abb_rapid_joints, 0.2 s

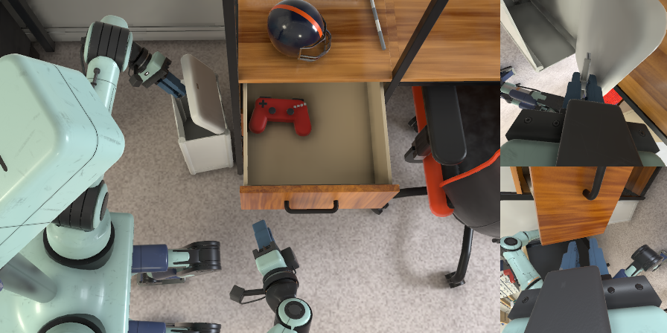R joints 11 33 42 102 21 44 -27, 320 118 680, -22 84 -50, 38 -40 -84, 20. L joints 79 44 -9 90 65 78 -47, 100 555 453, 70 -38 -61, 69 13 71, 13. Torso joints 23. Camera 293 -83 1795, 0 30 -96, 100 -1 0
T_ROB_R: MoveAbsJ [10.7,33.5,42.2,101.5,20.9,43.5,-26.5], vmax, fine, tool0;
T_ROB_R: g_MoveTo 20.1;
T_ROB_L: MoveAbsJ [79.1,44.2,-8.5,90.1,65.1,78.4,-47.3], vmax, fine, tool0;
T_ROB_L: g_MoveTo 13.0;
Set_torso [22.6];

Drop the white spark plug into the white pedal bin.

T_ROB_L: MoveAbsJ [78.7,45.4,-8.0,89.0,65.8,78.0,-47.0], vmax, fine, tool0;
T_ROB_L: g_MoveTo 0.0;
